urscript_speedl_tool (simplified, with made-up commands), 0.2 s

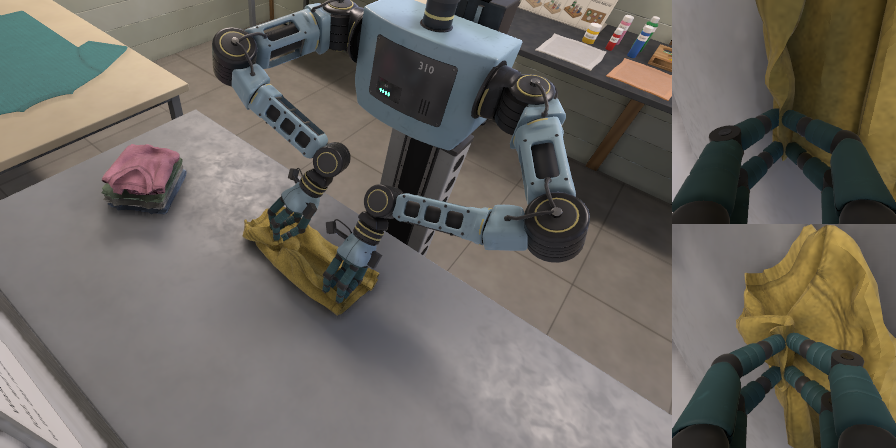R -71 745 642, -50 84 -21, 77 55 32, 0, tips 17 -6 131, 19 9 131, -19 7 131, -19 -9 131. L 65 755 489, -38 81 -45, 52 59 62, 0, tips 19 5 128, 19 -7 132, -19 -7 132, -19 9 131. Base. Camera 787, 6 74 67, 100 -9 0

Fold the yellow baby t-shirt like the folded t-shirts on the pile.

right: speedl(in_tool([0.003, 0.001, -0.004, 0.02, 0.00, 0.00]), a=5)
right: rq_move(255)
right: set_thumb([0.000, 0.000, 0.000])
right: set_index([0.000, 0.000, 0.000])
right: set_middle([0.000, 0.000, 0.000])
right: set_ring([0.000, 0.000, 0.000])
left: speedl(in_tool([-0.003, 0.025, -0.022, 0.04, -0.04, 0.01]), a=5)
left: rq_move(255)
left: set_thumb([0.000, 0.000, 0.000])
left: set_index([0.000, 0.000, 0.000])
left: set_middle([0.000, 0.000, 0.000])
left: set_ring([0.000, 0.000, 0.000])
set_base([0.000, 0.000, 0.00])
